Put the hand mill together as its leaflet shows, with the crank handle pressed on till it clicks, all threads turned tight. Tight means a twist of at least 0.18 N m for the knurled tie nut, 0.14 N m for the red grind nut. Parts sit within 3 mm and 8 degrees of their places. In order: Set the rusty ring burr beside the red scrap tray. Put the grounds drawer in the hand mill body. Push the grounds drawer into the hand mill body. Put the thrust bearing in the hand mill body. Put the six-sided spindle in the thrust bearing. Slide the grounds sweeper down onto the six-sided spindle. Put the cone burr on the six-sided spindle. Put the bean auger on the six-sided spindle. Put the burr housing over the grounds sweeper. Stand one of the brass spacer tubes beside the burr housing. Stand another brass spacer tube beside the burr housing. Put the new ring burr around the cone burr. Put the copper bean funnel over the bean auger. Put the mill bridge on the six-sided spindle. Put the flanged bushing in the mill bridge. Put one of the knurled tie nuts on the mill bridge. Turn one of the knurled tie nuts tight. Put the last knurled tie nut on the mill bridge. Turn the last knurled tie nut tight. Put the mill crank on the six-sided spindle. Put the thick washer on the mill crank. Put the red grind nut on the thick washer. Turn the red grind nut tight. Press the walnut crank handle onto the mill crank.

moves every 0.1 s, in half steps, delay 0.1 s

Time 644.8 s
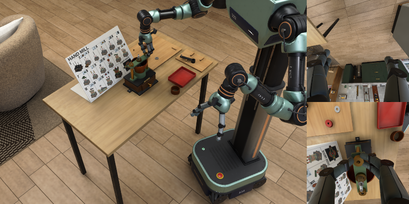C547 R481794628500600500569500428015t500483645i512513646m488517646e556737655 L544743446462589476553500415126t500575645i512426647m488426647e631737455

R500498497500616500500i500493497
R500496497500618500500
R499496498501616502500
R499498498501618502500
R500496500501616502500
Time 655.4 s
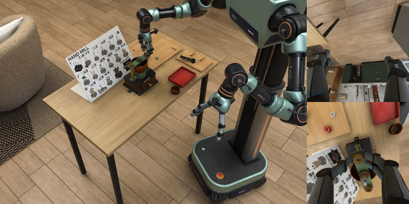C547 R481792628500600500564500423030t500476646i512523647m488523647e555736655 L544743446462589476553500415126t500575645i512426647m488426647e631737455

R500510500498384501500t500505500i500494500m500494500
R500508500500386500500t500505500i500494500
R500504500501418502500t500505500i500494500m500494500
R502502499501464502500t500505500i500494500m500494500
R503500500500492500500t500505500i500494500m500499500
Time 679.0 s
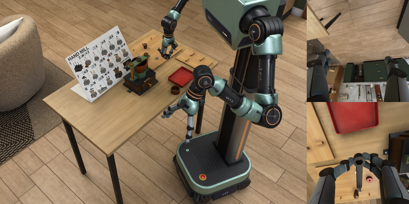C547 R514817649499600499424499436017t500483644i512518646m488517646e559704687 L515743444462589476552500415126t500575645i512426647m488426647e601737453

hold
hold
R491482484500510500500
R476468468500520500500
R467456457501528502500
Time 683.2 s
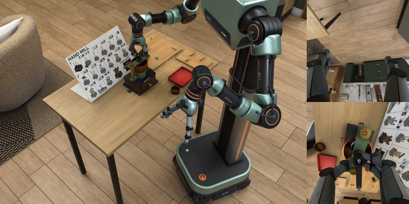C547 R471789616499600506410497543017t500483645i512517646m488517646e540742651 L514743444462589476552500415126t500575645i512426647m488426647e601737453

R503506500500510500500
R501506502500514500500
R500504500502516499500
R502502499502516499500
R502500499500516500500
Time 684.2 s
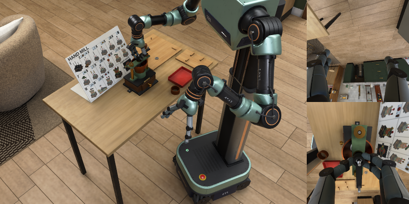C547 R470791615501600507422496563017t500483645i512517646m488517646e540743649 L514743444462589476552500415126t500575645i512426647m488426647e601737453

R503500500
hold
hold
Rt500522490i500480491m500479490
Rt500508498i500493498m500493498
R501496502t500499500i500501500m500501500
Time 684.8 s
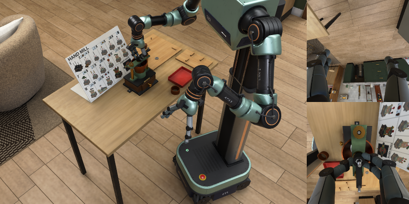C547 R471792615501600507423496564017t500483645i512517646m488517646e540744648 L514743444462589476552500415126t500575645i512426647m488426647e601737453

Rt500498500i500502500m500502500
Rt500497499i500503500m500503499
Rt500497500i500504500m500503500
Rt500494500i500507500m500507500
Ri500505500
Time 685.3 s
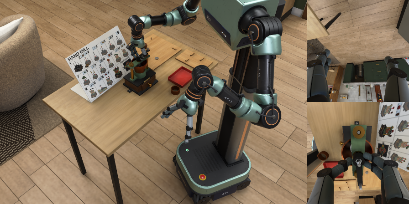C547 R470792616501600507423496564025t500479645i512521646m488521646e540744648 L514743444462589476552500415126t500575645i512426647m488426647e601737453

R503490500m500504500
R503480500t500498500
R501470502
R501466502
R501478502
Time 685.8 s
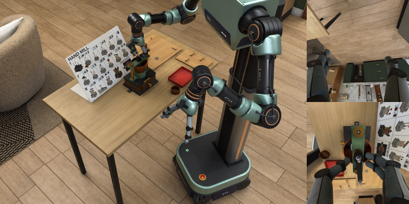C547 R470787615501600507423496564036t500473645i512526646m488526646e539743650 L514743444462589476552500415126t500575645i512426647m488426647e601737453

hold
R503498500
hold
Ri500501500
Rt500493502i500507502m500507502
Rt500481504i500522504m500522504
Rt500462502i500535502m500538502
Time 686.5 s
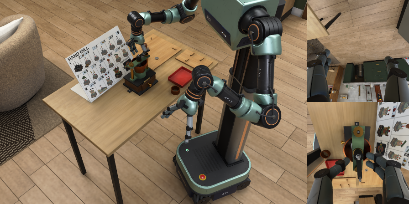C547 R470785615501600507423496564043t500469647i512530648m488530648e538742651 L514743444462589476552500415126t500575645i512426647m488426647e601737453

Rt500463499i500536499m500538498
Rt500470496i500527497m500528496
Rt500485497i500516497
hold
hold
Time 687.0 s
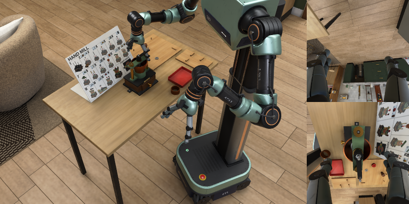C547 R470785615501600507423496564126t500426646i512571648m488572647e538742650 L514743444462589476552500415126t500575645i512426647m488426647e601737453

R509498508498490501500t500504499i500497499m500496499
R516500521497482500500t500512500i500489500m500488500
R533512547497480500500i500489500
R546528571497484500500t500510499i500489499m500489499
R552540581497494500500t500507499i500490499m500489499
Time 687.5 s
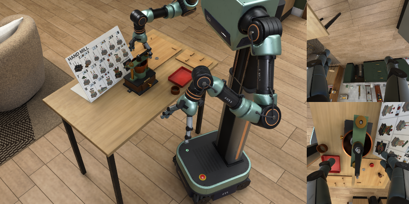C547 R475788622500600506416497554109t500436646i512562647m488562647e540737660 L514743443462589476552500415126t500575645i512426647m488426647e601737453

R547544582496504501500t500506500i500490500m500489500
R541550584496514501500t500506500i500488500m500487500
R532552579497522500500t500506500i500488498m500487496
R529558578497528500500t500508500i500488494m500488492
R528562577498530501500t500508500i500487487m500487485
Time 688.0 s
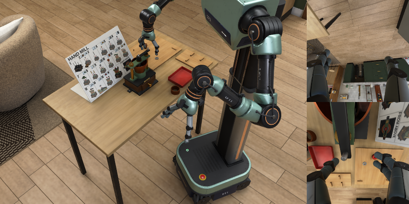C547 R486801644501600503422499563081t500446646i512545646m488543644e543710683 L514743444462589476552500415126t500575645i512426647m488426647e601737453

R530566575498530501500t500509499i500488486m500488488
R531568574498530501500t500509495i500489490m500489492
R530570570498530501500t500510491i500497496m500497498
R529572565498530501500t500510487i500497498m500496499
R524566555500528503500t500511489i500497500m500498500
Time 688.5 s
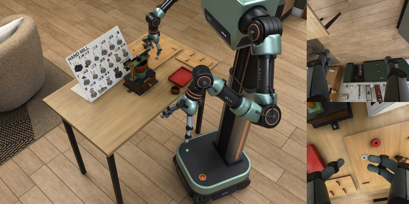C547 R492818662501600501441500580052t500459641i512529631m488528631e549710684 L514743444462589476552500415126t500575645i512426647m488426647e601737453

R519562546500524503500t500509493i500497500
R516550531500518503500t500505500i500498500m500498500
R510538517500516500500t500504502i500493498m500493498
R506518508t500499499i500499500m500500499
R504504502t500502497m500502500
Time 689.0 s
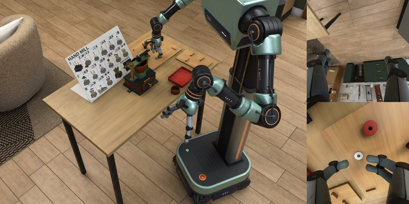C547 R497834673501600500460500591035t500472632i512524630m488523630e555721678 L514743444462589476552500415126t500575645i512426647m488426647e601737453

Rt500501498
hold
Ri500501500
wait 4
R500498500
hold
hold
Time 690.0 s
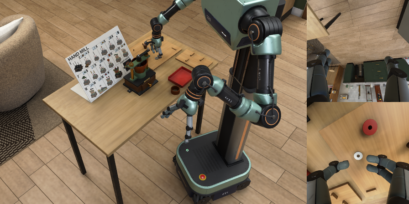C547 R497834673501600500459500591036t500473630i512526631m488526630e555722677 L514743444462589476552500415126t500575645i512426647m488426647e601737453

hold
R502504499498506501500
R500510500498512501500
R500512500501514502500
R501512502501514502500
R501512502500516500500
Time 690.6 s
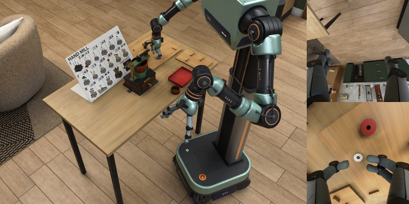C547 R496836673500600500466500594036t500473630i512526631m488526630e555724676 L514743444462589476552500415126t500575645i512426647m488426647e601737453

R500512500500516500500
R500516500500510500500
R503520500
R503520500500502500500
R502514499
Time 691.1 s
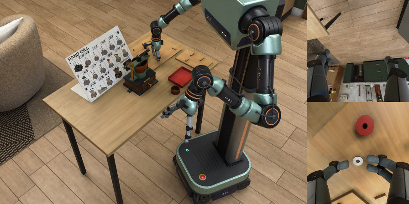C547 R496841673500600500476500597036t500473630i512526631m488526630e554728672 L514743444462589476552500415126t500575645i512426647m488426647e601737453

R502508499
R503502500
Rt500504500i500496500m500496500
Rt500505500i500495500
Rm500495500
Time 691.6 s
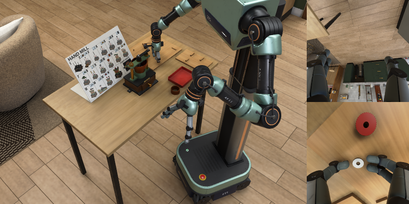C547 R496843673500600500476500597035t500473629i512525630m488526630e554730670 L514743444462589476552500415126t500575645i512426647m488426647e601737453

Rt500503500i500496500m500496500
Ri500496500m500496500
Rt500502500i500496500m500496500
Rt500503501i500496501m500496501
Rt500503501i500496501m500496501
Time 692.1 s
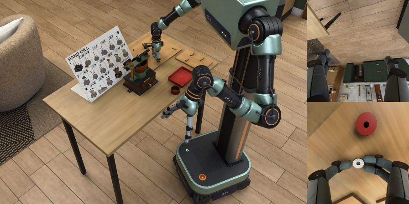C547 R496843673500600500476500597024t500478629i512519630m488519630e554730670 L514743444462589476552500415126t500575645i512426647m488426647e601737453

Rt500504500i500496500m500496500
Rt500504500i500495500m500495500
Rt500501500i500495500m500499500
Rt500501499i500499499
Rt500503498i500497498m500497498
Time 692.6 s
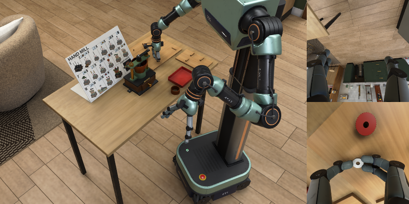C547 R496843673500600500476500597017t500481630i512515631m488515631e554730670 L514743444462589476552500415126t500575645i512426647m488426647e601737453

Rt500506496i500496497m500495497
R503500500t500506497
R503494500i500495498m500494498
R503486500t500506498
R503482500
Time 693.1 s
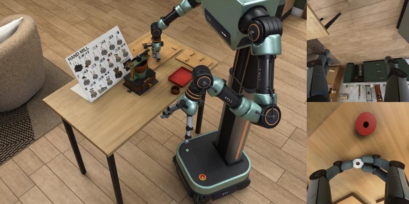C547 R496842673500600500476500597016t500481629i512514630m488515630e554729670 L514743444462589476552500415126t500575645i512426647m488426647e601737453

R503480500
R502480499
R502482499
R502488499
hold
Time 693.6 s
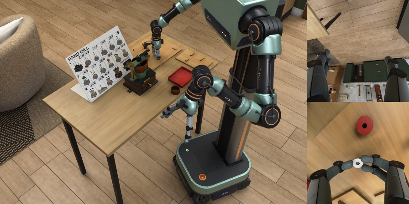C547 R496838673500600500476500597016t500481629i512514630m488515631e555725674 L514743444462589476552500415126t500575645i512426647m488426647e601737453

hold
hold
R496472495498496501500
R490446487500492500500
R479426473500488500500
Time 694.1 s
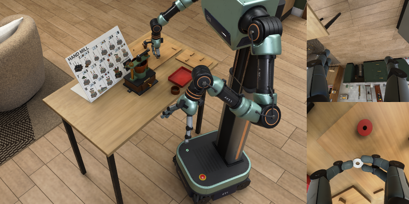C547 R495834672500600500474500597016t500481629i512514630m488515631e555723676 L514743444462589476552500415126t500575645i512426647m488426647e601737453

R470420460499486498500
R459416453498486497500
R455422451498488497500
R452420446499488498500
R453422448499488498500
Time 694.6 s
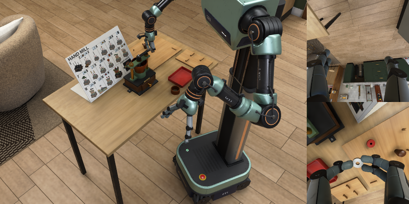C547 R485813661501600499463501593016t500481629i512514630m488515631e546709684 L514743444462589476552500415126t500575645i512426647m488426647e601737453

R455426444499488498500
R456428438499488498500
R465432434500488497500
R472434426500486497500
R478440418499484498500
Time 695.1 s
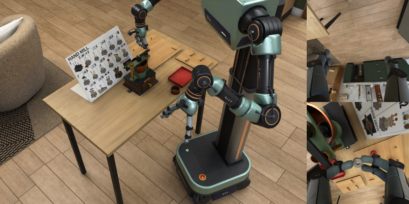C547 R474794644504600499453502588016t500481630i512514630m488515631e537708683 L514743444462589476552500415126t500575645i512426647m488426647e601737453

R485444414499482498500
R490450410499478498500
R495456414500476497500
R499466428502476499500
R499478446500476500500
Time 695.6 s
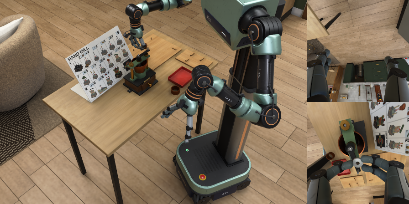C547 R470781621505600500437504577016t500481630i512514630m488515631e534729667 L514743444462589476552500415126t500575645i512426647m488426647e601737453

R501490469500480500500
R503498488500486500500
R503502498500492500500
hold
hold
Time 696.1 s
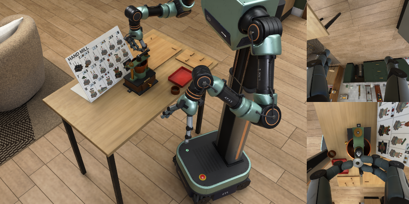C547 R470779615505600500427504568016t500481630i512514630m488515631e533737657 L514743444462589476552500415126t500575645i512426647m488426647e601737453

hold
R501516502501500494500
R500534503500500490500
R501536502498500491500
R501526502498500494500
R502516503500500497500
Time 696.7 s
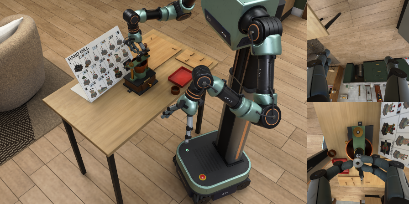C547 R470785616511599500427508568016t500481630i512514630m488515631e533739653 L514743444462589476552500415126t500575645i512426647m488426647e601737453

R501510502
R503508500
R503508500
hold
hold
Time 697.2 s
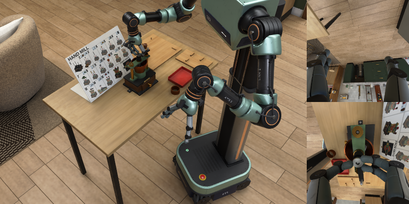C547 R470789616512599500427509568016t500481630i512514630m488515631e534741651 L514743444462589476552500415126t500575645i512426647m488426647e601737453

Rm500494496
hold
R501500502
R501502502
R503506500
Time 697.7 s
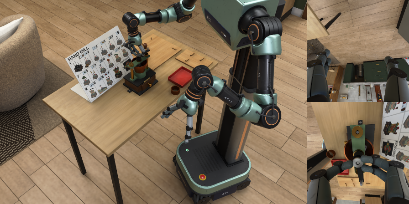C547 R470789616512599500427509568016t500481630i512514630m488515630e534741651 L514743444462589476552500415126t500575645i512426647m488426647e601737453

R503508500
R503508500
R503506500
hold
hold
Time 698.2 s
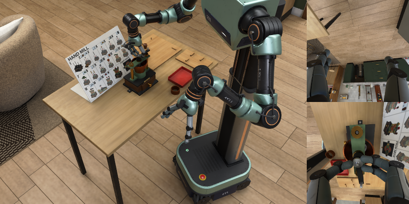C547 R470791616512599500427509568016t500481630i512514630m488515630e534741650 L514743444462589476552500415126t500575645i512426647m488426647e601737453

hold
Rt500506497i500497499m500495498
Rt500502499i500499500m500498499
Rt500499500i500501500m500501500
Rt500497500i500502500m500502500
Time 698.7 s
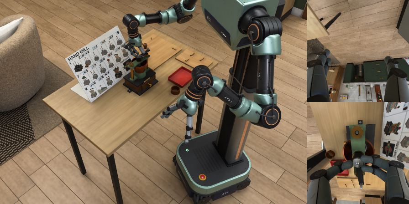C547 R470791616512599500427509568016t500481630i512514631m488515630e534741650 L514743444462589476552500415126t500575645i512426647m488426647e601737453

Rt500496500i500504500m500504500
Rt500493500i500508500m500507500
Rt500495500i500508500m500507500
Rt500497500
hold
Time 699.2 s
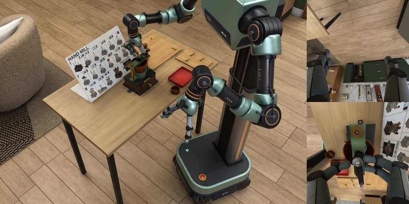C547 R470791616512599500427509568026t500476630i512519631m488520630e534741650 L514743444462589476552500415126t500575645i512426647m488426647e601737453

hold
R501496502t500501500i500501500
R501488502
R503478500
R503470500
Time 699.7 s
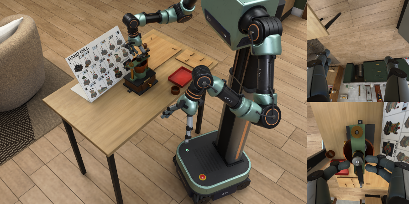C547 R470791616512599500427509568032t500475630i512524631m488523630e534741650 L514743444462589476552500415126t500575645i512426647m488426647e601737453

R503466500
R500476500
hold
hold
hold
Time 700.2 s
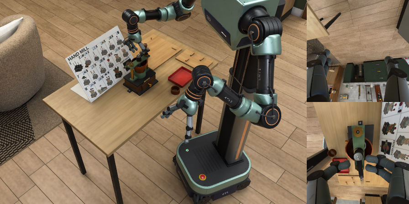C547 R470785616512599500427509568031t500475630i512524631m488524630e532739652 L514743444462589476552500415126t500575645i512426647m488426647e601737453

hold
Rt500495505i500505505m500505505
Rt500481514i500519514m500520514
Rt500468517i500537517m500537517
Rt500461510i500541510m500541510
Rt500472503i500527503m500527503
Rt500481499i500515499m500515499
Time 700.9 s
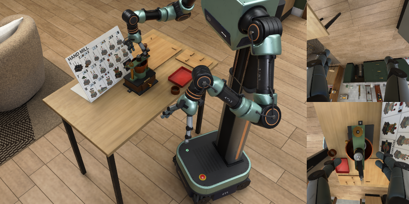C547 R470785616512599500427509568097t500444647i512559648m488558648e532739652 L514743444462589476552500415126t500575645i512426647m488426647e601737453

Rm500507499
Rt500495499i500503499
R502498503t500503500i500498500m500497500
R502492509501492502500t500512500i500489500m500488500
R498486521500482503500i500489500m500488500
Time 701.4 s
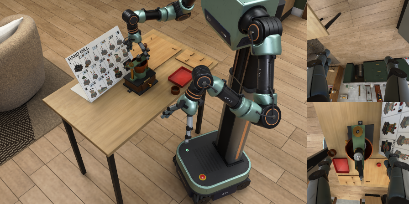C547 R470785616512599500427509567126t500428646i512572647m488571647e532739652 L514743444462589476552500415126t500575645i512426647m488426647e601737453

R493488548498474504500t500510499i500490499m500489499
R490496576499470506500t500507499i500491499m500489499
R488510594499470506500t500506500i500490500m500489500
R491526597498472507500t500505500i500489500m500488500
R502542592498476507500t500506500i500488500m500487500
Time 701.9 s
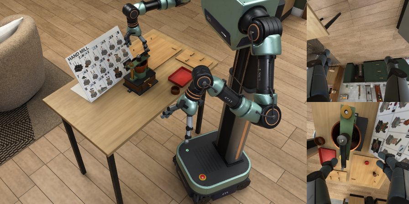C547 R467784630508600502413506549096t500442646i512556647m488554646e532727668 L514743444462589476552500415126t500575645i512426647m488426647e601737453

R510554583499478506500t500507500i500489500m500488500
R518564577498480504500t500508500i500488500m500488500
R522568569498484504500t500509500i500488500m500488500
R527572569498484504500t500509500i500488500m500490500
R529572565498484504500t500509500i500495500m500495500
